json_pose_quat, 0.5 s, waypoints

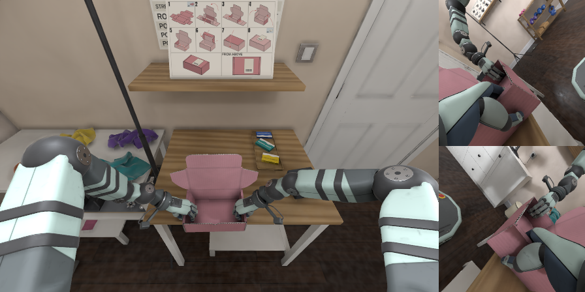R 442 -92 798, 0 -1 -100, -2 100 -1, 3, tips 11 31 105, 16 47 103, 4 48 102, -10 48 102. L 431 125 811, 0 -15 -99, -2 99 -15, 16, tips 13 -28 103, 18 -56 105, 4 -57 104, -11 -57 101. Base. Head 0 42. Camera 137 0 1456, 74 0 -67, 0 -100 0
{"right": {"position": [0.442, -0.092, 0.798], "rotation": [0.002, -0.009, 1.000, -0.003], "gripper": 0.003, "thumb": [0.011, 0.031, 0.105], "index": [0.016, 0.047, 0.103], "middle": [0.004, 0.048, 0.102], "ring": [-0.010, 0.048, 0.102]}, "left": {"position": [0.431, 0.125, 0.811], "rotation": [0.001, 0.009, -0.997, 0.075], "gripper": 0.016, "thumb": [0.013, -0.028, 0.103], "index": [0.018, -0.056, 0.105], "middle": [0.004, -0.057, 0.104], "ring": [-0.011, -0.057, 0.101]}, "base": [0.000, 0.000, 0.000], "head": [0.002, 0.732]}

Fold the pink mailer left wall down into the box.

{"right": {"position": [0.441, -0.093, 0.794], "rotation": [0.001, -0.009, 1.000, -0.004], "gripper": 0.000, "thumb": [0.015, 0.059, 0.091], "index": [0.017, 0.031, 0.096], "middle": [0.004, 0.040, 0.099], "ring": [-0.011, 0.046, 0.101]}, "left": {"position": [0.432, 0.125, 0.811], "rotation": [0.000, 0.008, -0.994, 0.114], "gripper": 0.000, "thumb": [0.015, -0.051, 0.094], "index": [0.017, -0.040, 0.099], "middle": [0.004, -0.048, 0.102], "ring": [-0.010, -0.052, 0.101]}}
